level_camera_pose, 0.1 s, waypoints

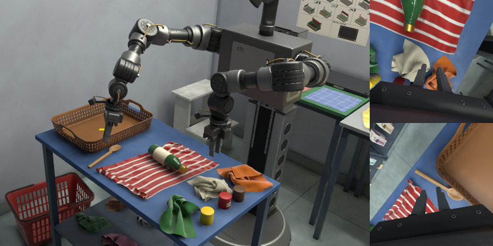R -258 849 1446, -21 96 -19, -23 14 96, 24. L 172 835 1365, 0 100 0, 67 0 74, 26. Base. Camera 947, 3 47 88, 100 -7 0
R435712612479596481477514596024 L543709591500600500567500574026 B500500500

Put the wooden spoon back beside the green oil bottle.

R436713612479596483455506589024 L547709594498600498565502576026 B500500499
